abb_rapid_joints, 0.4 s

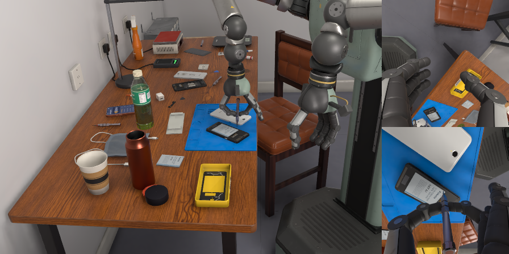R joints 115 37 -125 129 -59 3 24, 413 -157 65, 3 7 -100, -89 46 1, 5, tips 0 -13 129, 23 81 144, 0 10 131, -23 81 144. L joints 139 55 -126 125 -76 15 -26, 472 291 216, 18 0 -98, 98 -2 18, 52, tips 0 36 145, 23 -34 146, 0 -34 146, -23 -34 146. Torso joints 629. Base. Camera 1056 971 770, -33 -80 -49, -90 42 -8
T_ROB_R: MoveAbsJ [115.1,37.1,-125.0,128.8,-59.0,2.5,24.2], vmax, fine, tool0;
T_ROB_R: g_MoveTo 5.0;
T_ROB_R: Set_thumb [0.0,-12.9,128.9];
T_ROB_R: Set_index [23.0,80.6,144.5];
T_ROB_R: Set_middle [0.0,9.8,130.8];
T_ROB_R: Set_ring [-23.0,81.0,144.3];
T_ROB_L: MoveAbsJ [139.2,55.2,-126.2,125.2,-75.5,15.0,-25.7], vmax, fine, tool0;
T_ROB_L: g_MoveTo 52.5;
T_ROB_L: Set_thumb [0.0,35.9,145.2];
T_ROB_L: Set_index [23.0,-34.2,146.4];
T_ROB_L: Set_middle [0.0,-34.3,146.5];
T_ROB_L: Set_ring [-23.0,-34.5,146.2];
Set_torso [628.8];
Set_base [0.0,0.0,0.0];

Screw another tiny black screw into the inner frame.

T_ROB_R: MoveAbsJ [115.6,36.8,-126.0,126.3,-58.6,7.6,-33.0], vmax, fine, tool0;
T_ROB_R: g_MoveTo 0.0;
T_ROB_R: Set_thumb [0.0,9.0,111.1];
T_ROB_R: Set_index [23.0,81.5,143.9];
T_ROB_R: Set_middle [0.0,-23.3,99.2];
T_ROB_R: Set_ring [-23.0,81.5,143.9];
T_ROB_L: MoveAbsJ [139.2,55.2,-126.1,125.2,-75.6,15.1,-25.7], vmax, fine, tool0;
T_ROB_L: g_MoveTo 52.3;
T_ROB_L: Set_thumb [0.0,36.0,145.1];
T_ROB_L: Set_index [23.0,-34.3,146.3];
T_ROB_L: Set_middle [0.0,-34.0,146.6];
T_ROB_L: Set_ring [-23.0,-34.3,146.7];
Set_base [0.1,0.0,0.0];
